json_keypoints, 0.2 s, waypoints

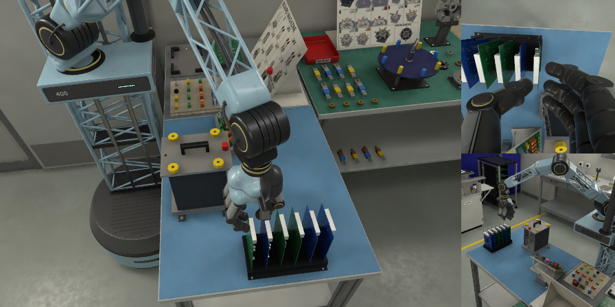R 688 463 238, 0 -4 -100, -4 -100 4, 16, tips 0 -20 175, 30 19 178, 0 19 178, -30 19 178. Base. Camera 1102 378 928, -66 7 -75, 14 99 -4
{"arm": {"points": [688.4, 467.1, 357.8, 689.0, 480.7, 237.3, 687.7, 445.0, 238.5], "thumb": [0.0, -20.3, 175.5], "index": [30.3, 18.9, 177.8], "middle": [0.0, 18.7, 177.9], "ring": [-30.3, 18.8, 177.7]}, "base": [0.0, 0.0, 0.000]}

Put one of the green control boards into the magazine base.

{"arm": {"points": [689.1, 469.0, 320.5, 689.5, 482.2, 199.9, 688.3, 447.0, 201.2], "thumb": [0.0, -20.7, 175.6], "index": [30.3, 18.8, 177.8], "middle": [0.0, 17.9, 178.0], "ring": [-30.3, 18.7, 177.8]}, "base": [-0.1, 0.0, 0.000]}
